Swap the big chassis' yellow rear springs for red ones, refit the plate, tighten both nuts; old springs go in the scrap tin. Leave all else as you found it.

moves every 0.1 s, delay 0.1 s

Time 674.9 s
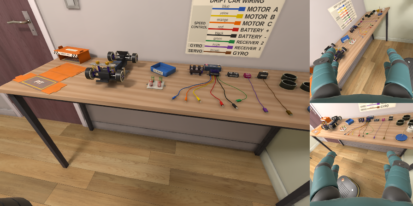C537 R614534271470550581595523521112t519434631i519566631m481566631r481434631e618571187 L420522316578541548535536414111t519566631i519434631m481434631r481566631e381565250 E523538

hold
R500499500 L500499500
R500496500e500496500 L500496500e500496500
R500491500e500491500 L500491500e500491500
R500485499e500486500 L500486499e500486499
R500481499e500481500 L500481499e500481499
R500476499e500477500 L500476499e500477501
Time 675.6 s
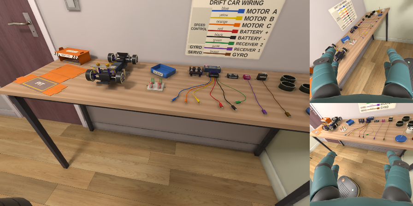C537 R614534271470550581595523521112t519434631i519566631m481566631r481434631e618571187 L420522316578541548535536414111t519566631i519434631m481434631r481566631e380565250 E523538

R500472500e500472500 L500471500e500473502
R500468500e501468500 L500468500e499469503
R500468500e501469500 L500468500e499470502
R499471499e501471500 L500471499e500472501
R499473499e500474500 L499473499e500474500
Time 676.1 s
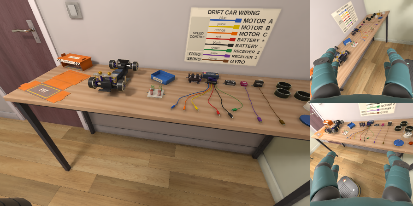C537 R614533271470550581595523521112t519434631i519566631m481566631r481434631e618570187 L420520316577541548535536413111t519566631i519434631m481434631r481566631e380565251 E523538

R500474500e500474500 L499474499e500475500
R500475500e500475500 L500475500e500475500
R500476500e500476500 L500476500e500476500
R500477499e500477500 L500476500e500476500
R500476499e500477500 L500476499e500477500
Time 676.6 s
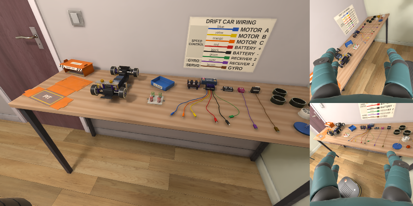C537 R614533271470550581595523521112t519434631i519566631m481566631r481434631e618570187 L420520316577541548535536414111t519566631i519434631m481434631r481566631e380565251 E523538

R500476499e500476500 L500476499e500476500
R500475500e500476500 L500476500e500476500
R500475500e500476500 L500476500e500476500
R500475500e500476500 L500475500e500476500
R500476500e500476500 L500475499e500476500
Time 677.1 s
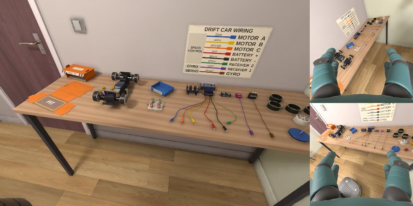C537 R614532271470550581595523521112t519434631i519566631m481566631r481434631e618570187 L420520316577541548535536414111t519566631i519434631m481434631r481566631e380565251 E523538

R500477499e499477500 L500477499e500477499
R500476499e499476500 L500476499e500475499
R500474499e500474500 L500474500e500474499
R500474500e500474500 L500473500e500474500
R500473500e500474500 L500473500e500474500
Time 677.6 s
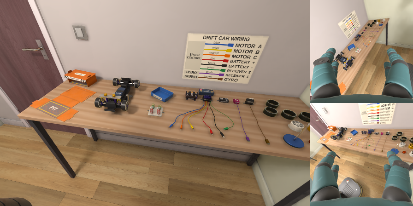C537 R614533271470550581595523521112t519434631i519566631m481566631r481434631e618570187 L420520316577541548535536414111t519566631i519434631m481434631r481566631e380565251 E523538

R500473500e500474500 L500474500e500474500
R499473499e500474500 L499474499e500474500
R499475499e500475500 L499475499e500475500
R500475499e500475500 L500475499e500475500
R500475500e500475500 L500475500e500475500
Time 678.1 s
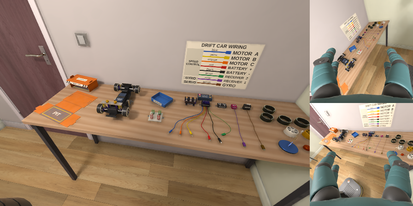C537 R614533271470550581595523521112t519434631i519566631m481566631r481434631e618570187 L419520316577541548535536414111t519566631i519434631m481434631r481566631e380565251 E523538

R500475500e500475500 L500475500e500475499
R500475500e500475500 L500475500e500475500
R500475499e500476500 L500475499e500475500
R500476499e500476500 L500475499e500476500
R500478499e499478500 L500478499e500477499
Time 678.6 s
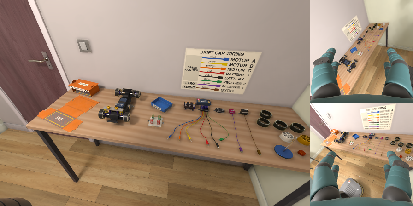C537 R614533271470550581595523521112t519434631i519566631m481566631r481434631e618570187 L420520316577541548535536414111t519566631i519434631m481434631r481566631e380565251 E523538

R500482500e498482500 L500482500e501480496
R500487500e498487500 L500487500e501485496
R500492500 L500492499
hold
hold
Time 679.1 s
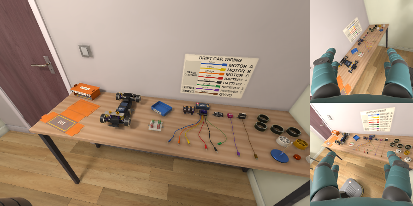C537 R614535271470550581595523521112t519434631i519566631m481566631r481434631e618571187 L420522316578541548535536414111t519566631i519434631m481434631r481566631e381565250 E523538

L500499500
hold
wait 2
B501502501
B504507502
B508515504
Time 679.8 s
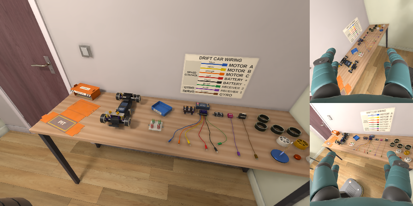C537 R614534271470550581595523521112t519434631i519566631m481566631r481434631e618571187 L420522316577541548535536414111t519566631i519434631m481434631r481566631e380565250 E523538

B512523507
B516531510
B520538512
B524544513
B527550515
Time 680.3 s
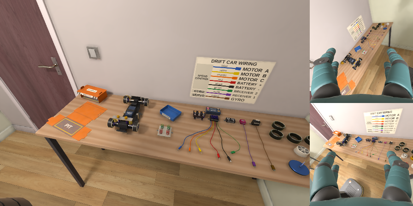C537 R614534271470550581595523521112t519434631i519566631m481566631r481434631e619571185 L419522316577541549535536414111t519566631i519434631m481434631r481566631e382565249 E523538

B529555517
B530559518
R497499501 B532562519
B533564519
B534565520
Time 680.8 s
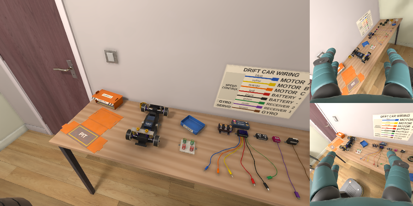C537 R614534271470550581595523521112t519434631i519566631m481566631r481434631e620571183 L420522316577541548535536414111t519566631i519434631m481434631r481566631e383565248 E523538

B534566520
B534566520
B533564519
B532561519
B530557518
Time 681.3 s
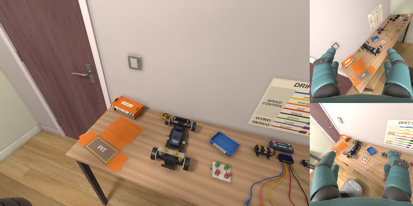C537 R614534271470550581595523521112t519434631i519566631m481566631r481434631e620571183 L420522316578541548535536414111t519566631i519434631m481434631r481566631e383565247 E523538

B528553516
B526548514
B523542513
B519536511
B515529509
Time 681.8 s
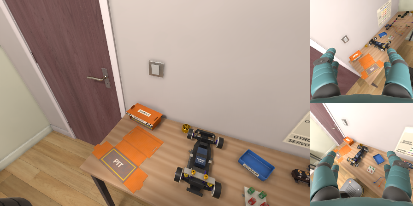C537 R614534271470550581595523521112t519434631i519566631m481566631r481434631e619571184 L420522316578541548535536413111t519566631i519434631m481434631r481566631e382565248 E523538

B511521506
B507513504
hold
hold
hold
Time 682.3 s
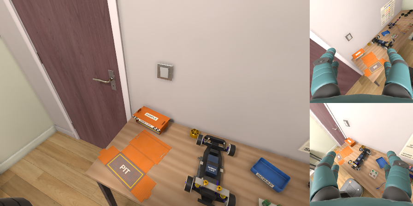C537 R614534271470550581595523521112t519434631i519566631m481566631r481434631e618571186 L420522315578541548535536413111t519566631i519434631m481434631r481566631e381565249 E523538

B500500500 E492503
E468512
E434525
E401537
E381544
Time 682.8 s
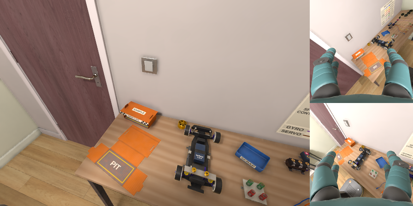C540 R607533288458550576591523535112t519434631i519566631m481566631r481434631e623570205 L408521304569541559548536420111t519566631i519434631m481434631r481566631e379564233 E515541

E379545
E397538
E431526
hold
hold
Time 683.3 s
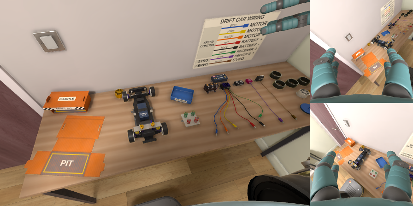C551 R563530337426550544561523576112t519434631i519566631m481566631r481434631e619566274 L384517250530541586582536455111t519566631i519434631m481434631r481566631e394560174 E485552

hold
hold
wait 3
L500500501
L498500506500500502500
L496501515500501505500
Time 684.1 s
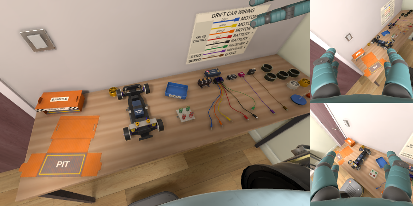C552 R560529339424550542559523578112t519434631i519566631m481566631r481434631e618566277 L383517247528541587583536457111t519566631i519434631m481434631r481566631e396560172 E483553

L493502527499502509500
L491505539499503513500e486486511
L489508551499504518500e483482515
L489512562500506522500e481482518
L491517572500509527500e477480525
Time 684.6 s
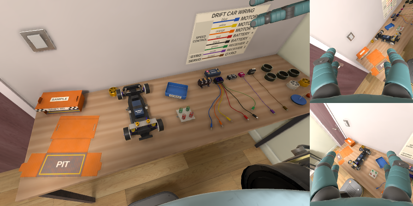C552 R560530339424550542559523578112t519434631i519566631m481566631r481434631e618566277 L379520265523547585571551452111t519566631i519434631m481434631r481566631e390554177 E483553

L495525582501512531500e475480531
L502533591502515536500
L511542598503519540500
L524552602506525543500
L542562603509531546500
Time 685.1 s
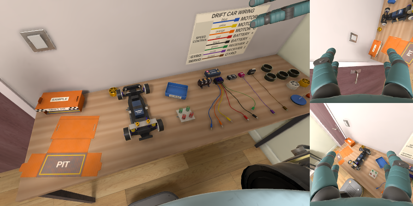C552 R560530339424550542559523578112t519434631i519566631m481566631r481434631e618566277 L380532299517554582531576443111t519566631i519434631m481434631r481566631e381548190 E483553

L563572600513538547500
L587579591518544548500
Re500501500 L611583578525549546500e491523575
L621577562533548538500
L602560548539537525500
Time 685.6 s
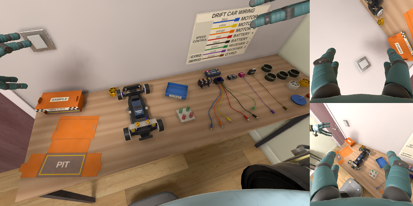C552 R560530339424550542559523578112t519434631i519566631m481566631r481434631e618566277 L413564338531549581446579473111t519566631i519434631m481434631r481566631e373548218 E483553

L563537537541522509500
L524521526540510498500
L502515514538506492500e506523512
L496517500536508490500e506521508
L502522482534514491500e507522507
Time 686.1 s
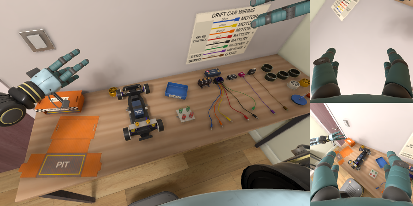C552 R560529339424550542559523578112t519434631i519566631m481566631r481434631e617566277 L434577352551504586438571533111t519566631i519434631m481434631r481566631e375562235 E483553

L510530463531521492500
L519537443529528492500
L532540419526538494500
L550534402522549499500e509523504
L563524398517555509500e507517503
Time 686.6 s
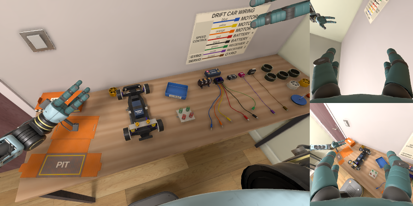C552 R560530339424550542559523578112t519434631i519566631m481566631r481434631e617566277 L442589331575464555468553578111t519566631i519434631m481434631r481566631e378571237 E483553

L565517406514555520500e505511503
L557517419514549530500e503505504
L543523431515542536500e502502504
L527531444516535540500e502502504
L513537457517528542500e502502503
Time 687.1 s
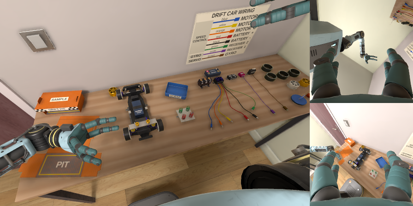C552 R560530339424550542559523578112t519434631i519566631m481566631r481434631e617566277 L466599293598491484518534592111t519566631i519434631m481434631r481566631e380576237 E483553

L502540472519521543500e501502503
L493539487521514543500e501501503
L485535501522508542500e501501502
L479529513523503540500e501501502
L475523522524499537500e501502501
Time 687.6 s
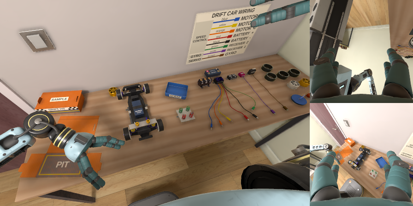C552 R560529339424550542559523578112t519434631i519566631m481566631r481434631e617566277 L464616284577554467525521595111t519566631i519434631m481434631r481566631e381577238 E483553

L473515529525495534500e501502501
L473507534525492530500e501502501
L473499537525490527500e501501501
L474493537524489523500e501501501
L475487535523488520500e501501500
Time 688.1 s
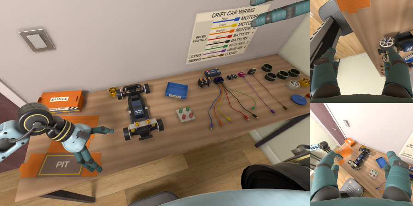C552 R560529339424550542559523578112t519434631i519566631m481566631r481434631e617566277 L453622299545589500513494599111t519566631i519434631m481434631r481566631e381577238 E483553

L477484532522488517500e500501500
L480482528520489514500e500501500
L482482524517491511500e500501500
L486483519514492508500e500501499
L489486514512493506500e501501499
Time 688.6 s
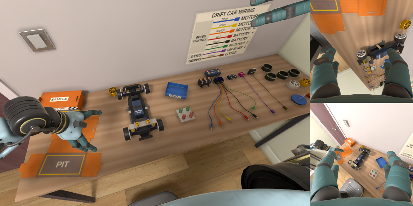C552 R560529339424550542559523578112t519434631i519566631m481566631r481434631e617566277 L444615313522592532501467594111t519566631i519434631m481434631r481566631e381578239 E483553

L492489510509495504500
L495493505506497503500
L497496502
hold
hold
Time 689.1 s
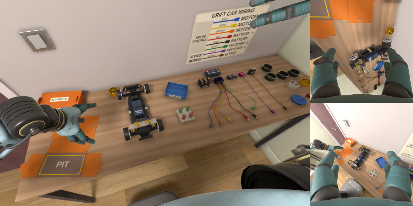C552 R560530339424550542559523578112t519434631i519566631m481566631r481434631e617566277 L441612317515589543498457590111t519566631i519434631m481434631r481566631e381578238 E483553

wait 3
L499500498
hold
L499499498
L499499498
hold
hold
R499500498t500501500i500499500m500499500r500501500
R499505498497501501500t500512500i500488500m500488500r500512500
R498512497494503503500
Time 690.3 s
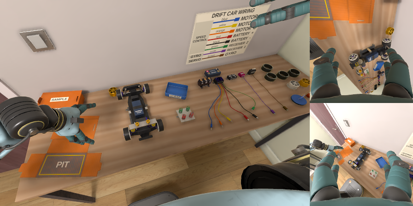C552 R560530339424550542559523578112t519435631i519565631m481565631r481435631e617566277 L441612316515589543498457590111t519566631i519434631m481434631r481566631e381578238 E483553

R495526496487507506500t500511499i500489499m500489499r500511499
R492539494481510509500t500511499i500490499m500490499r500510499
R489552493475512512500t500512500i500489500m500489500r500511500
R486561491470513513500t500513500i500488500m500488500r500512500
R482565490468514513500t500513500i500488500m500488500r500512500
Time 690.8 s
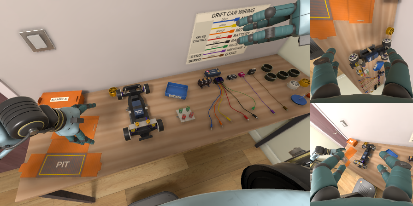C552 R556547337423550539563552558071t519458631i519545631m481545631r481455631e613581272 L441612316515589543498457590111t519566631i519434631m481434631r481566631e381578238 E483553

R479565489466514511500t500512500i500488500m500488500r500512500e490530470
R474562489466513508500t500505500i500489500m500489500r500511500
R470560489466512505500t500504500i500495500m500495500r500505500
R464557488467511501500t500501500i500499500m500499500r500501500
R459554488468510497500t500507499i500492499m500492499r500508499
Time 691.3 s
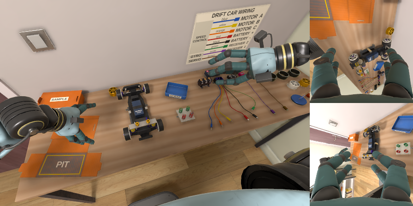C552 R547572334422555529561577517048t519469631i519533631m481533631r481467631e610589263 L441611316515589543498457590111t519566631i519434631m481434631r481566631e381578238 E483553

R454549488470510492500t500501500i500499500m500499500r500501500
R452543489472509489500t500506499i500490498m500490498r500510498
R456534490477508488500t500498500i500501500m500501500r500499500
R463526491482507488500
R470520493486507489500e502454542
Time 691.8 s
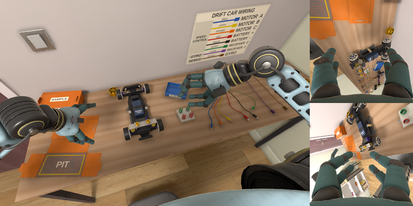C552 R527592329432572512569569476039t519473630i519527630m481527630r481473630e615579269 L441611316515589543498457590111t519566631i519434631m481434631r481566631e381578238 E483553

R471519494486507488500e486486544
R467519494486508485500e464522549
R459519494486508482500e446541555
R453518493486508480500e434535558
R452516493487509478500
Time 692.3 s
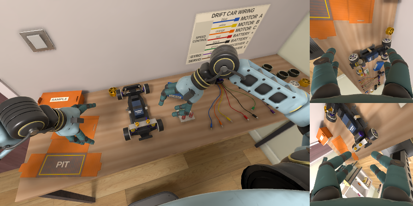C552 R513601327449586500576546455043t519470631i519530631m481530631r481470631e607576289 L441612316515589543498457590111t519566631i519434631m481434631r481566631e381578238 E483553

R453515492489509477500
R455513492491509477500e426504541
R457511492492509478500e431491536
R463509493494508481500e443483529
R473506495496506485500e458483520
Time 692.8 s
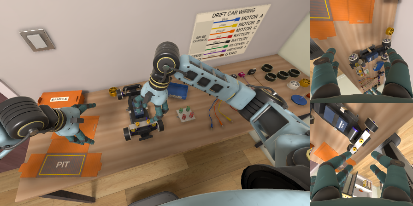C552 R494607324479597489579511439043t519470631i519530631m481530631r481470631e577582310 L441611316515589543498457590111t519566631i519434631m481434631r481566631e382578238 E483553

R484504497498504491500e474489511
R493501498499502496500e487493506
hold
hold
hold
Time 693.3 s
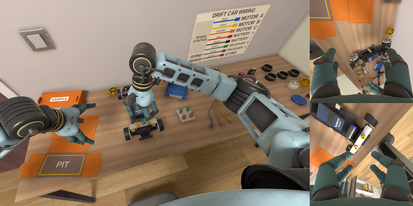C552 R488609323489599487577500436043t519470631i519530631m481530631r481470631e566577316 L441611316515589543498457590111t519566631i519434631m481434631r481566631e381577238 E483553

hold
R499501500500505500500t500510500i500490500m500490500r500510500e502496501 Lt500489500i500511500m500511500r500489500
R498502500500512500500t500507499i500489498m500489498r500511498e503493502 Lt500488500i500512500m500512500r500488500
R496505501500523500500t500503500i500497500m500497500r500503500 Lt500489500i500511500m500511500r500489500
R494507502500534500500t500504501i500496501m500496501r500504501 Lt500489499i500511499m500511499r500489499
R493509503500543501500t500511497i500484495m500484495r500516495 Lt500489500i500511500m500511500r500489500
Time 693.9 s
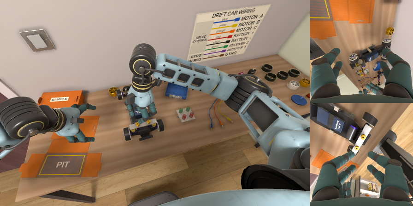C552 R487610324488599488568500427029t519477630i519522630m481522630r481478630e567576316 L441612316515589543498457590093t519554631i519445631m481445631r481555631e382578237 E483553

R492510503500548501500t500503500i500497500m500497500r500503500 Lt500489500i500511500m500511500r500489500
R493511504500550501500t500508498i500487496m500487496r500513496 Lt500488500i500512500m500512500r500488500
R494511504500552500500t500496502i500506502m500506502r500494502 Lt500488500i500511500m500511500r500489500
R495511505500552500500m500506502r500494502 Lt500488500i500511500m500511500r500489500
R495511505500552500500 Lt500493500i500512500m500512500r500488500
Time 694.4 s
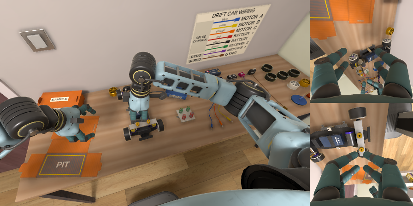C552 R484614326483598499507500400011t519485630i519512629m481512629r481488629e567580314 L441612316515589543498457590058t519536631i519461631m481461631r481539631e381578237 E483553

R496511505500552500500 Lt500495500i500505500m500505500r500495500
R497511504500552500500 Lt500496500i500505500m500506500r500494500
R499510503500552500500 Lt500496499i500506499m500506499r500494499
R500510502501552500500 Lt500489497i500517496m500517496r500483496
R500510502501549500500 Lt500496499i500505499m500505499r500495499
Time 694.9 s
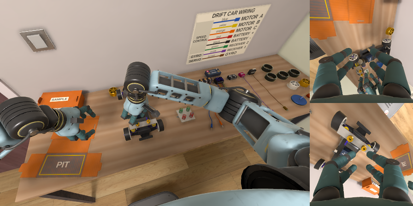C552 R482619329487599511435500424023t519480631i519519631m481519631r481481631e563585312 L441612316515589543498457590038t519526631i519472631m481472631r481528631e382578238 E483553

R501509501501545500500 Lt500503501i500497501m500497501r500503501
R501507500500535500500
R501505500500524500500
R501502499500513500500 Li500498500r500502500
hold
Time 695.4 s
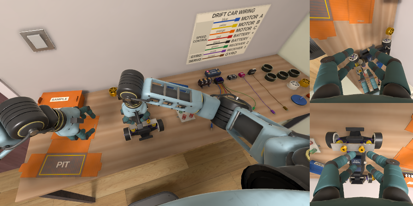C552 R483623330496599516403500474023t519480631i519519631m481519631r481481631e558589309 L441612316515589543498457590035t519526631i519474631m481475631r481525631e382578238 E483553

R501500499
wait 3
R501499499
L502499500
hold
R501499499
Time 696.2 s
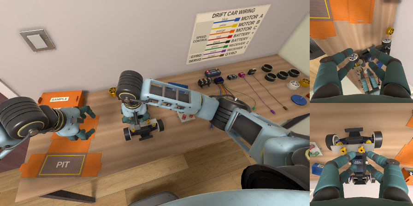C552 R483623330497599517402500479023t519480631i519519631m481519631r481481631e557590309 L441612316515589543498457590036t519526631i519474631m481474631r481526631e382578238 E483553

hold
hold
R501502499500502501500
R501505499500503501500
R502508499500505500500
R502510499500505500500t500505500i500496500m500495500r500505500
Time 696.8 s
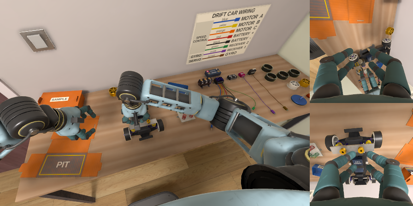C552 R483624330496599517402500481023t519480631i519519631m481519631r481481631e558590309 L441612316515589543498457590036t519526631i519474631m481474631r481526631e382578238 E483553

R502510500500505500500
R501509500500505500500t500505500
Rt500505500i500496500m500495500r500505500
R501502499t500505500i500496500m500495500r500505500
Rt500500499i500496500
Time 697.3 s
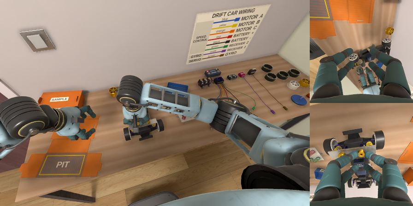C552 R483628330498599517401500488013t519486632i519515631m481513631r481487631e557591308 L441612316515589543498457590036t519526631i519474631m481474631r481526631e382578238 E483553

Rt500499499i500501500m500495500r500505500
Rm500495500r500505500
Rm500495500r500505500
R501500499i500499500m500497500r500503500
R500500499501497500500t500504499i500493498m500495498r500505498
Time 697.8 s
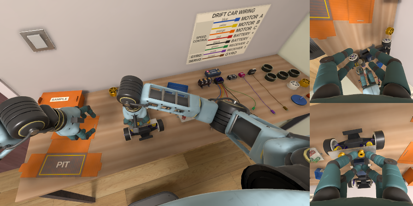C552 R483628330498599517401500488015t519485631i519516631m481507631r481493631e557592308 L441612316515589543498457590036t519526631i519474631m481474631r481526631e382578238 E483553

R499500499501484500500t500508497i500487495m500489494r500511494
R497500498500468501500t500510496i500484493m500485492r500515492
R495500496500451501500m500486492
R494500495500439500500t500510497i500485494
R494500493500432500500
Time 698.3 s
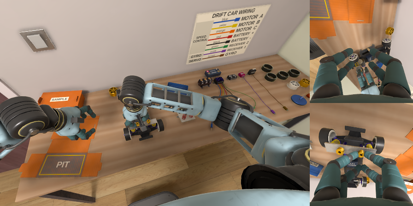C552 R481628329491598515413500450010t519486630i519513630m481505630r481494630e560590309 L441612316516589543498457590036t519526631i519474631m481474631r481526631e382578238 E483553

R495499492500429500500t500510496
R497499490500429500500
R499500490500429500500
R501500489500429500500
R503499490500428501500
